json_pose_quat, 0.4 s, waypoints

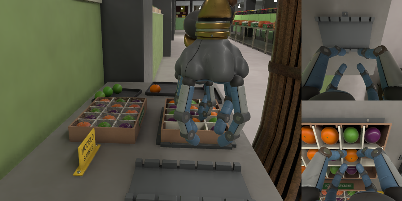R 506 159 892, 0 0 -100, 92 40 -1, 47, tips 0 -33 179, 33 0 178, 0 33 179, -33 0 178. L 640 504 980, 0 0 -100, -92 -40 0, 55, tips 0 37 179, 37 0 179, 0 -37 178, -37 0 179. Camera 891 965 1195, -27 -92 -28, -96 28 0
{"right": {"position": [0.506, 0.159, 0.892], "rotation": [0.001, -0.549, -0.836, 0.002], "gripper": 0.047, "thumb": [0.000, -0.033, 0.179], "index": [0.033, 0.000, 0.178], "middle": [0.000, 0.033, 0.179], "ring": [-0.033, 0.000, 0.178]}, "left": {"position": [0.640, 0.504, 0.980], "rotation": [0.001, 0.836, -0.548, -0.002], "gripper": 0.055, "thumb": [0.000, 0.037, 0.179], "index": [0.037, 0.000, 0.179], "middle": [0.000, -0.037, 0.178], "ring": [-0.037, 0.000, 0.179]}}

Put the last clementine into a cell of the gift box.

{"right": {"position": [0.503, 0.111, 0.931], "middle": [0.000, 0.033, 0.178], "ring": [-0.034, 0.000, 0.178]}, "left": {"thumb": [0.000, 0.038, 0.179]}}
